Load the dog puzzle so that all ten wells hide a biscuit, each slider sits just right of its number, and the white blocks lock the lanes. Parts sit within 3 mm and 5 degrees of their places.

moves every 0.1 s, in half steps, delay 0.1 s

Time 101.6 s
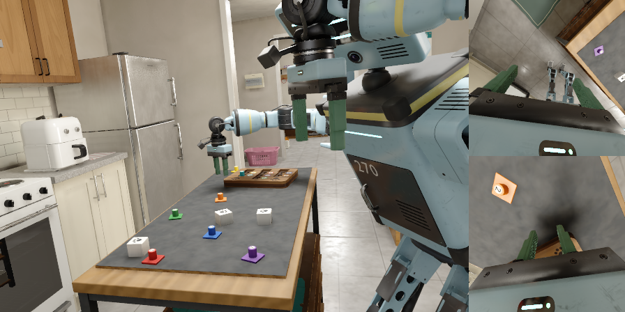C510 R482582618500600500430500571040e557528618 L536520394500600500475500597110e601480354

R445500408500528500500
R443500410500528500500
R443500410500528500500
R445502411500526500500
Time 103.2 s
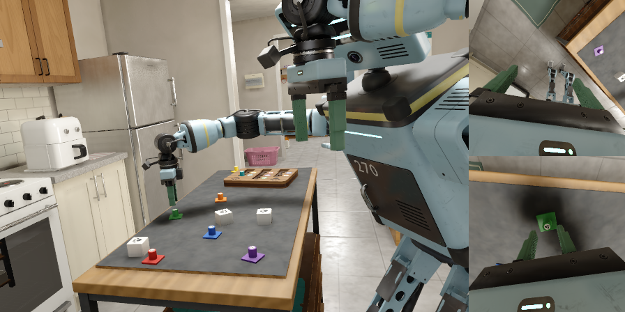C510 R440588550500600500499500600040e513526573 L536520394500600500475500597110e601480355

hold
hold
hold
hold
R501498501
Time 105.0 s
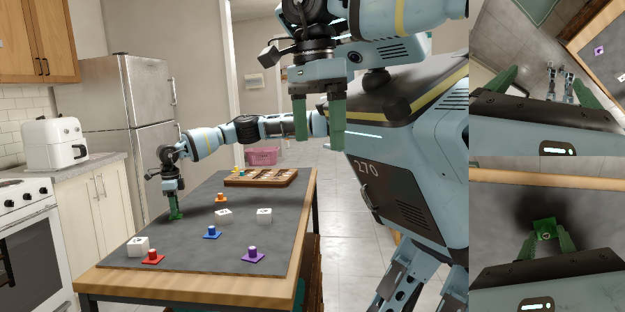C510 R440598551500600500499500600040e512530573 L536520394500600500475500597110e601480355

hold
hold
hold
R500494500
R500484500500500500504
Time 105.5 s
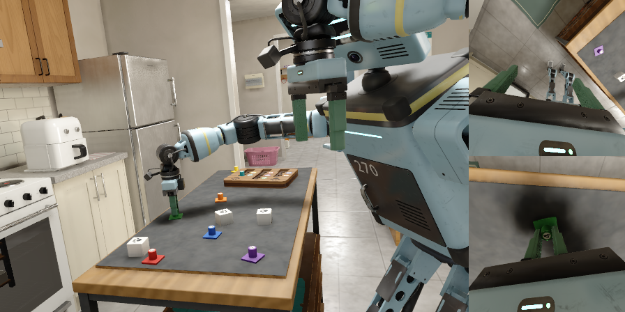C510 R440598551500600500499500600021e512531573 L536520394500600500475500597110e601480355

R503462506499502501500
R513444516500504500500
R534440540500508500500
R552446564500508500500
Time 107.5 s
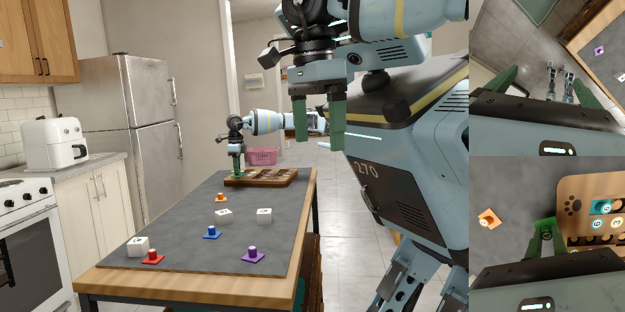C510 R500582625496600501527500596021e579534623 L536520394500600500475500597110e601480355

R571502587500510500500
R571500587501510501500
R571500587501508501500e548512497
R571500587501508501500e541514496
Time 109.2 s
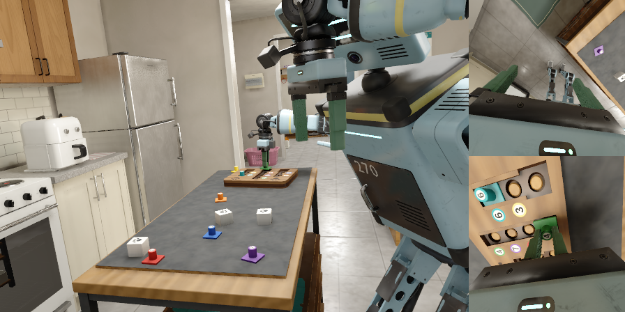C510 R533588666493600502542501591021e601539623 L536520394500600500475500597110e601480355

R501508499
R504506499
R501508499499500496500
R499512501497500494500
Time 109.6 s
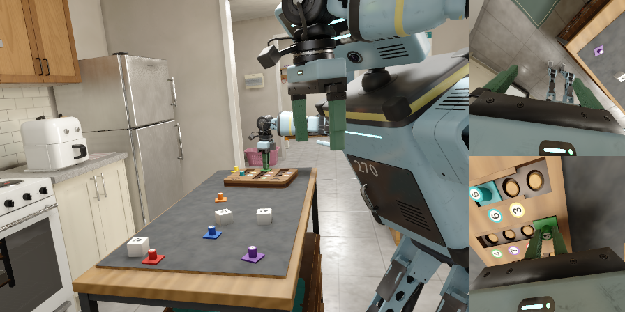C510 R534590665493600502542501591021e602540622 L536520394500600500475500597110e601480355

R499514501496500493500
R499512501497500492500
hold
R500502500
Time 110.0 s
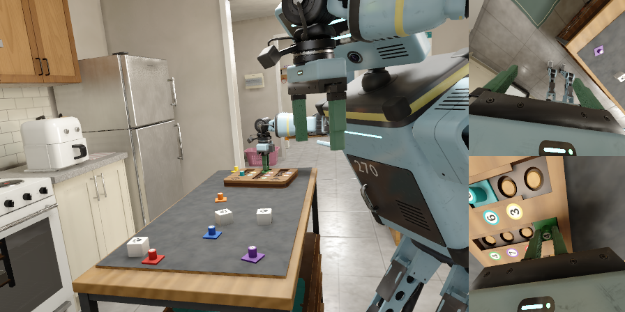C510 R533593666499600500542501591021e598539623 L536520394500600500475500597110e601480355

hold
hold
R493502484
R486502469
R477502452e504506499
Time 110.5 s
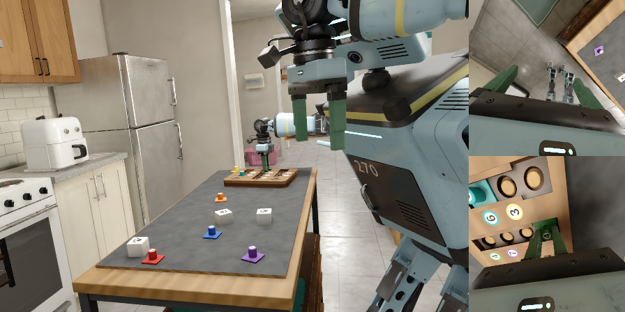C510 R533593664499600500542500591021e598539623 L536520394500600500475500597110e601480355

R473502439e500508500
R469502432e501508499
R469502432
R469502432
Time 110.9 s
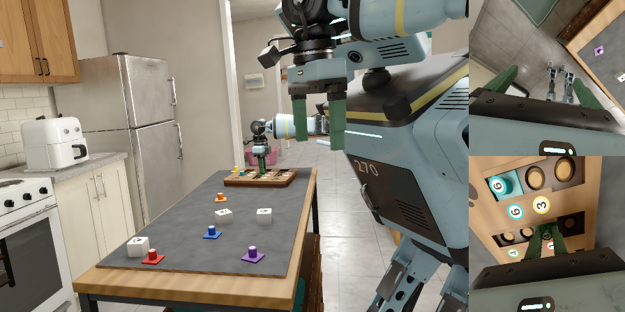C510 R527593653500600500542500591021e599540623 L536520394500600500475500597110e601479354

R469502432497500500500
R472502441
R476500451
R483500466e492504500
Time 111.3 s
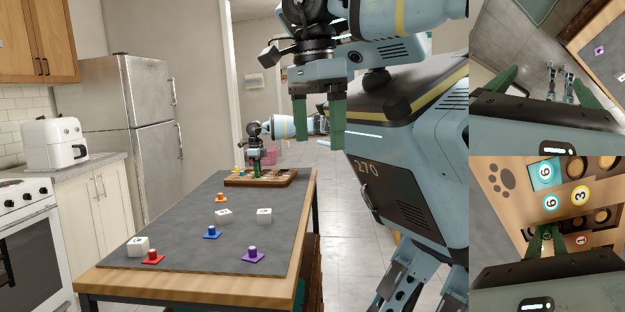C510 R522593640500600499542501591021e596539623 L536520394500600500475500597110e601479355

R490500482
R494500492
R497500497500500500511
hold
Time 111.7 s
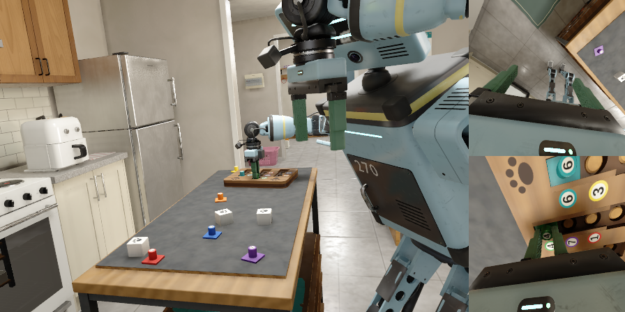C510 R519593634500600499542501591021e595540623 L536520394500600500475500597110e601479355

hold
hold
R501496501
R500480500
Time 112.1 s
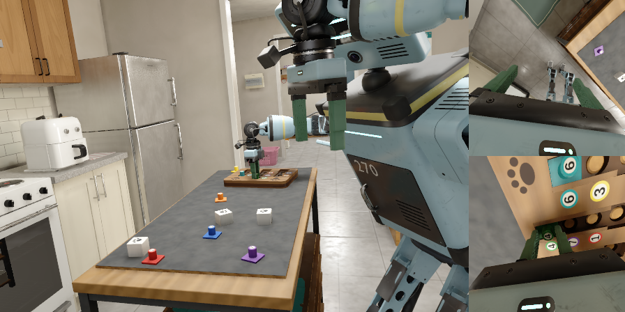C510 R519593634500600499542500591032e595539623 L536520394500600500475500597110e601479354

R497462497500502500500
R486460483500510500500
R472470466500522500500
R453482448500536500500e456494502
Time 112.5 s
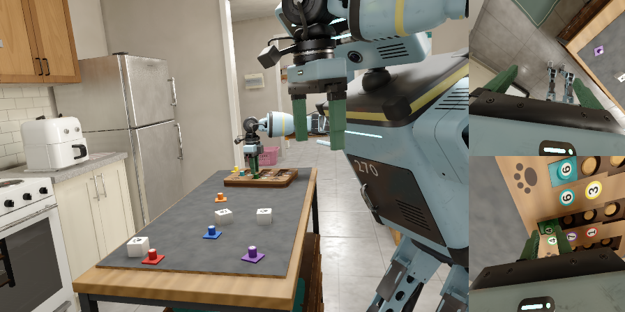C510 R518587633500600499543501590032e594538624 L536520394500600500475500597110e601479355

R440490432500544500508e443492500
R435494424500548500500e436484499
R433498422500550500500e429480495
R435502424500550500500
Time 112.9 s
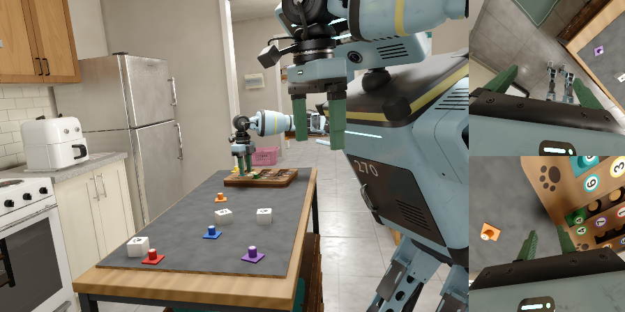C510 R508583621500600499566501575040e582536624 L536520394500600500475500597110e601480355

R433500425500548500500
R436502425500548500500
R436504425500550500500
R440508432500550500500
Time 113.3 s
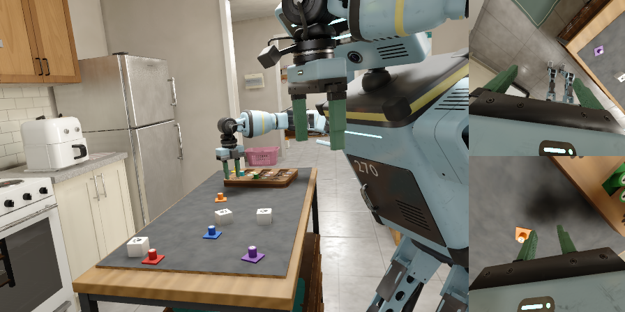C510 R493583605500600500589500547040e566530621 L536520394500600500475500597110e601480355

R449512441499548501500
R463518458499540501500
R477522475501530501500
R490514490501516501500
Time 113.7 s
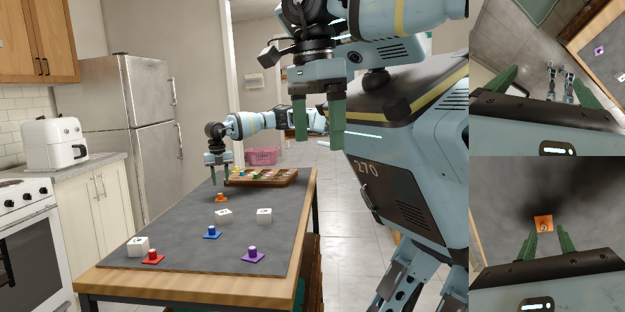C510 R481585591500600500599500512040e553527616 L536520394500600500475500597110e601480355

hold
R500500500
hold
hold
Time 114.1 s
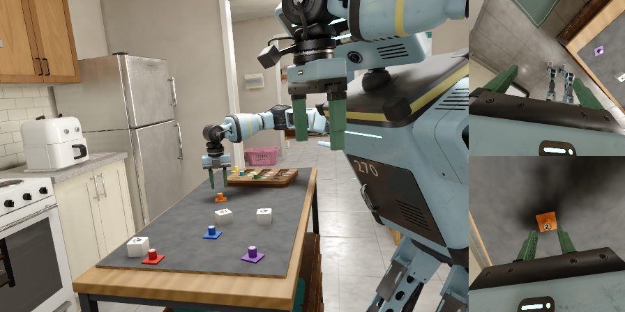C510 R479588588500600500600500502040e551527615 L536520394500600500475500597110e601480355

hold
R500512500
R501526501499502499500
R501538501
R500542500
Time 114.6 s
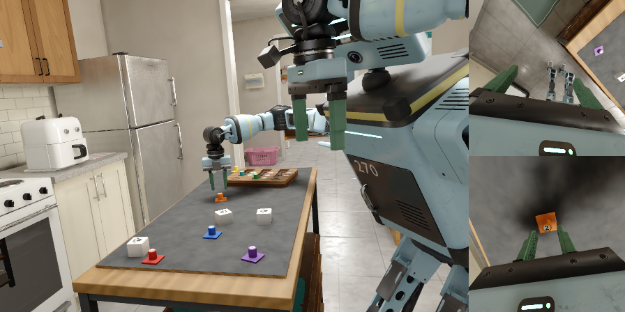C510 R479590588500600500600500502040e551527615 L536520394500600500475500597110e601480355

R500534500
R500520500500500500474
R500508500
hold
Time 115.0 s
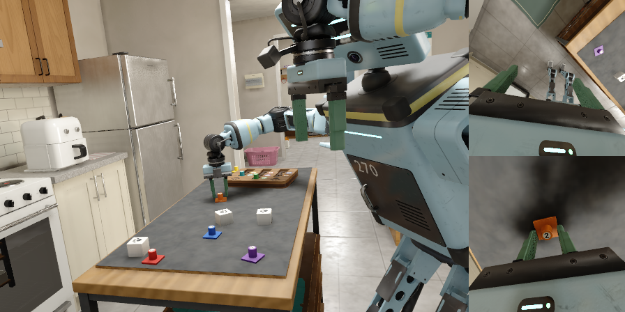C510 R479598588501600500600499501035e550528614 L536520394500600500475500597110e601480355

hold
R500498500
R500492500
R500482500501498501504
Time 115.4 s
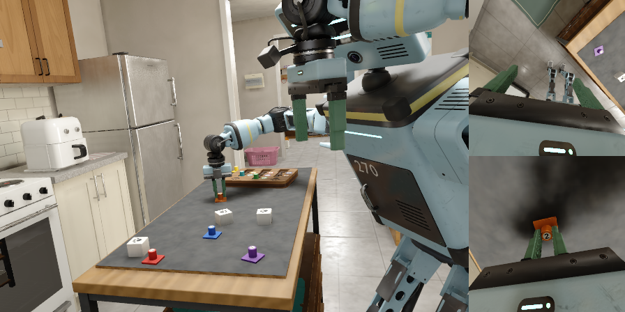C510 R479598588501600500600499501021e550528614 L536520394500600500475500597110e601480355

R501464501501486501500
R507446507500470500500
R521432518500452500500
R535428532500440500500
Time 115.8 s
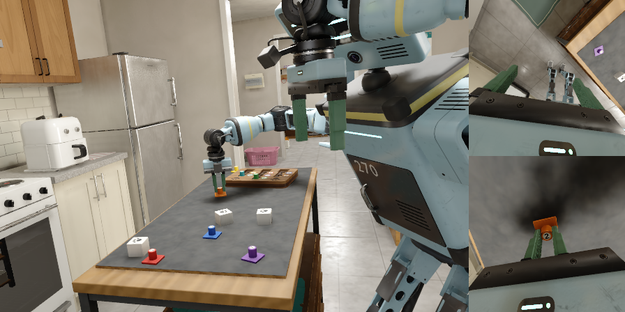C510 R480590589500600500599500512021e552528615 L536520394500600500475500597110e601480355

R552444549501436501500
R564464561501436501500
R571484565500436500500e581528521
R572494566501436499500e581536515
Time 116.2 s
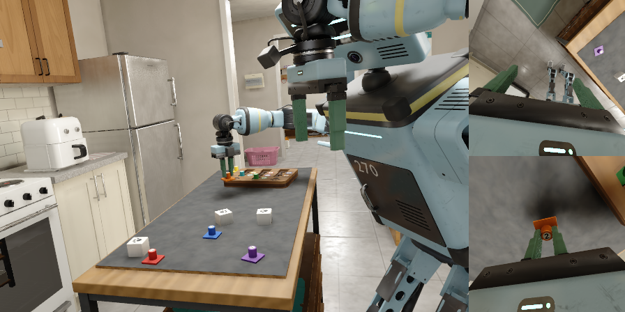C510 R489579597498600501586501550021e565529621 L536520394500600500475500597110e601480354

R572500566503434500500
R571500565501434501500
R574502568503436500500
R574500568503436500500
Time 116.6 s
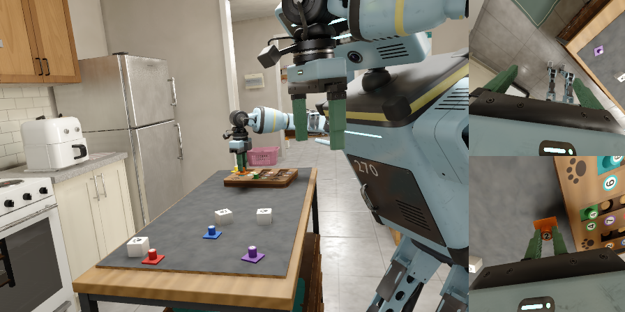C510 R506578613497600500548501588021e583536624 L536520394500600500475500597110e601480354

R572500566503434500500
R572500566503434500500e575492496
R572500566504434499500e574482494
R572498566504434499500
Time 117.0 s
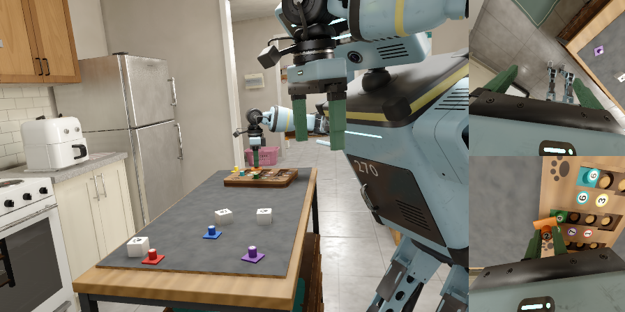C510 R522578628496600501502499600021e599538623 L536520394500600500475500597110e601480354

R571498568503434500500
R571500568503434500500e558504484
R572504566504434501500e554506483
R571510565506434500500e548506483
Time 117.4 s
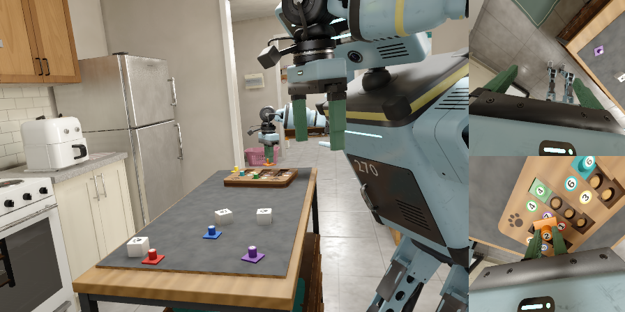C510 R536578640495600501460497592021e613537620 L536520394500600500475500597110e601480354

R564520558506436500500e541504484
R551530548504438499500e528502489
R533536532504446499500e516506493
R516534516503460500500
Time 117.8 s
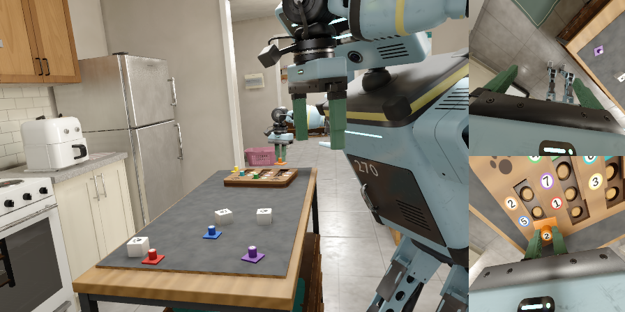C510 R551582654494600502419494558021e622538617 L536520394500600500475500597110e601479355

R504520504501478501500
R500506500500492500500
hold
hold
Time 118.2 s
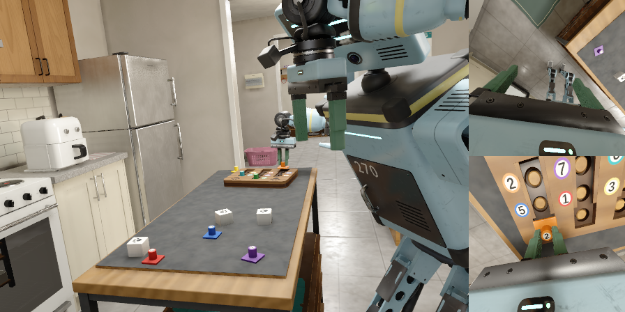C510 R553587657493600502409493542021e623539616 L536520394500600500475500597110e601480355

hold
R500506500
R500512500
R501514501
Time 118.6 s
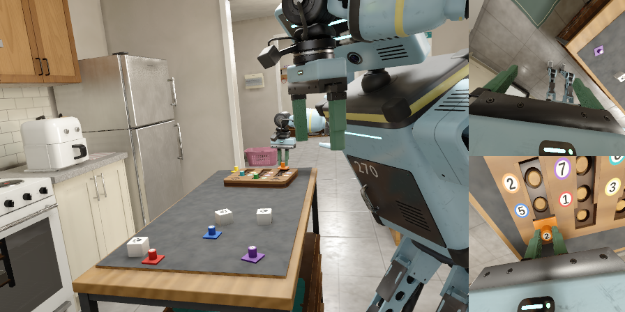C510 R553588656493600502409493542021e623539616 L536520394500600500475500597110e601480355

R501512501
R501508499501500501500
R501506499
R501508499499500496500
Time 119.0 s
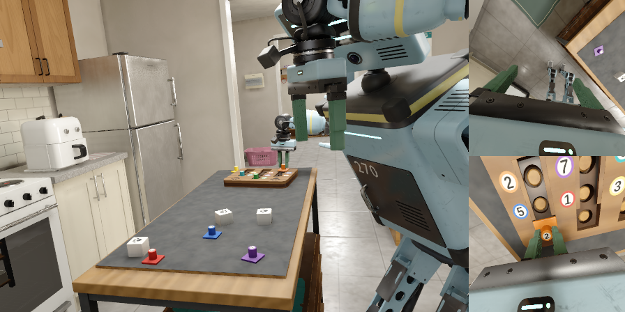C510 R554590657493600503409492542021e623540616 L536520394500600500475500597110e601480355

R500512500496500493500
R497514500496500490500
R499512501497500492500
hold
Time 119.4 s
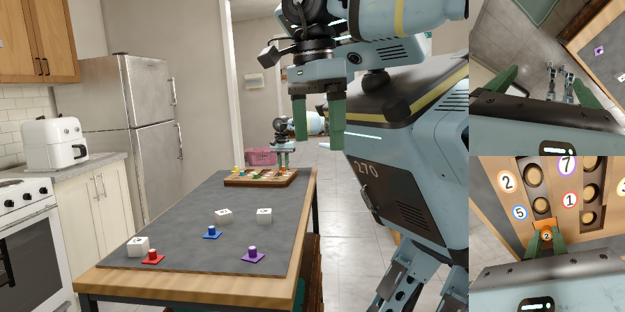C510 R553592657497600500409498542021e621539617 L536520394500600500475500597110e601480355

R500502500
hold
hold
R494502489e501510499
R489502475
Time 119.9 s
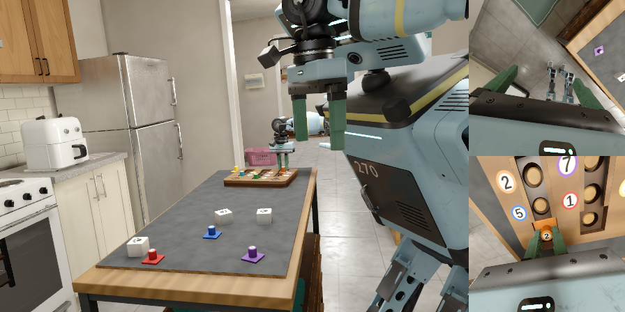C510 R553593656499600500409499542021e620539618 L536520394500600500475500597110e601480355

R480502458
R477502446
R474500441
R474500443e496506501
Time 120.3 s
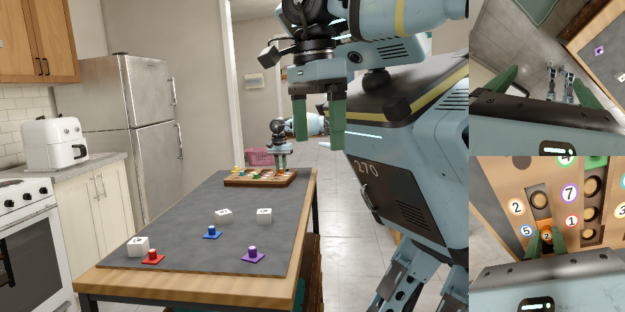C510 R549593647500600500409499542021e620539618 L536520394500600500475500597110e601480355

R476500448e493508501
R480500458e494504503
R486500472e494500503
R493500484e496502501
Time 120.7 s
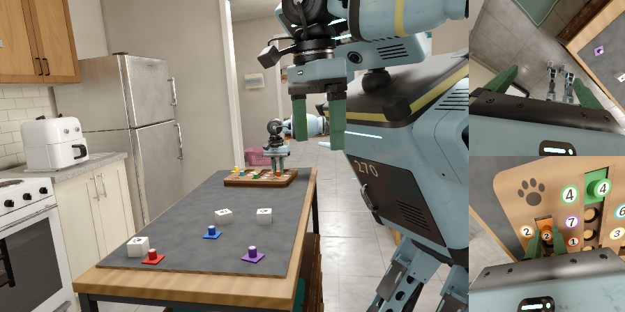C510 R545593637500600500409500542021e619540618 L536520394500600500475500597110e601480355

R496500493
R499500499500500500511
hold
hold
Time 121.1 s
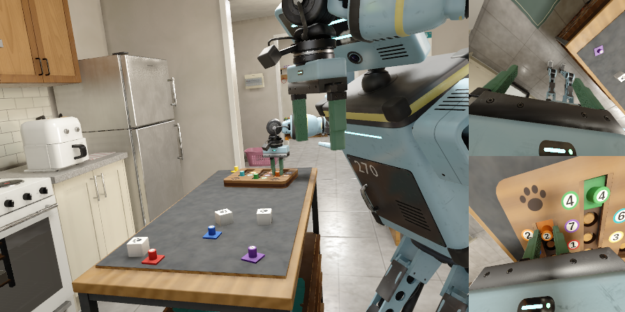C510 R544593635500600500409500542031e619540618 L536520394500600500475500597110e601480355

hold
R500498500
R500478500
R499460496500502500500
R490456479500508500500
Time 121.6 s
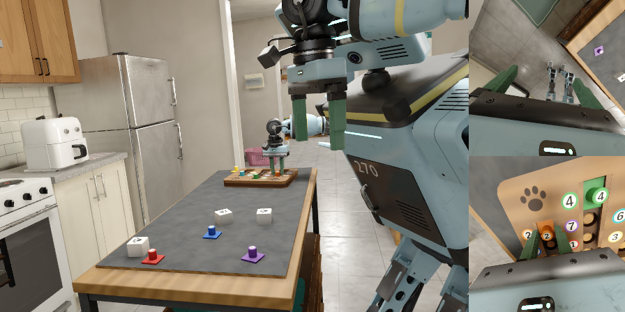C510 R543591635499600500409499542032e619540618 L536520394500600500475500597110e601480355

R479462459500514500500
R466474432500522500500e472478511
R455486412499528499508e466476514
R450496403497530500500e451484516
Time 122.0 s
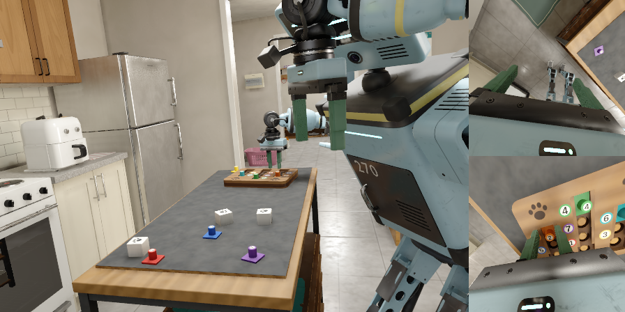C510 R539583627499600500414499551032e616536620 L536520394500600500475500597110e601479355

R450500400499530501500e443498514
R449498401500530500500e436492516
R452502401499530499500e422494513
R450500400499532501500e418492509
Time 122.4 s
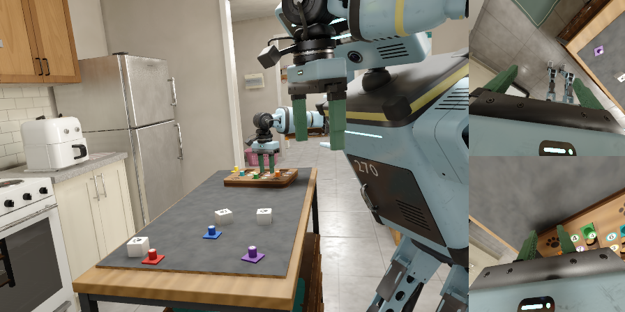C510 R530582608499600500425500566040e603534623 L536520394500600500475500597110e601480354

R450502400500532500500e410488506
R450500403500530500500e398490500
R450498403499530501500
R450500403499532501500
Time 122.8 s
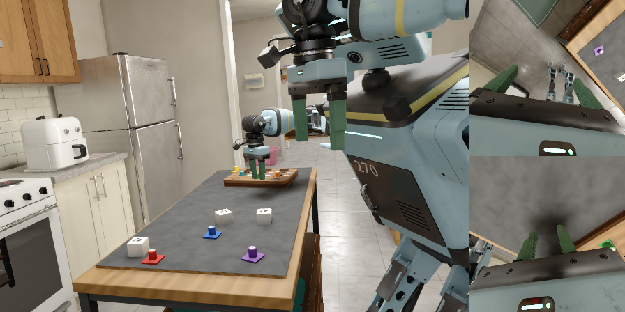C510 R519582587500600500442500582040e583532624 L536520394500600500475500597110e601480355

R450502400500532500500
R450500400500530500500
R450500400499530501500
R450500403499532501500
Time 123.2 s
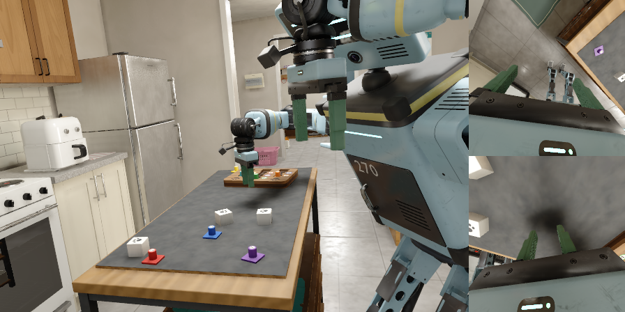C510 R507582563500600500465500594040e559528619 L536520394500600500475500597110e601480355

R450500403500532500500
R450500403500530500500e404484432
R449500401499530501500
R449500401499530501500
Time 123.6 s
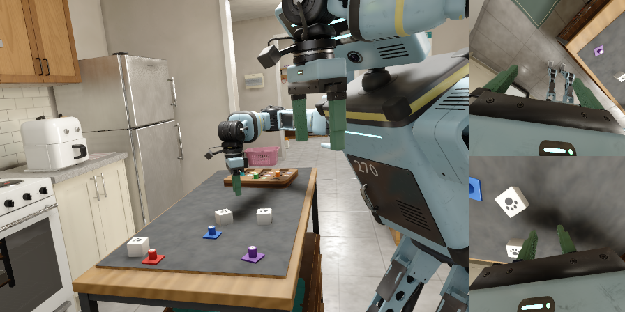C510 R496582541500600501487500599040e537526606 L536520394500600500475500597110e601479355

R452502401500530500500
R452500401500530500500
R450502403499530501500e439492408
R456510411499532501500
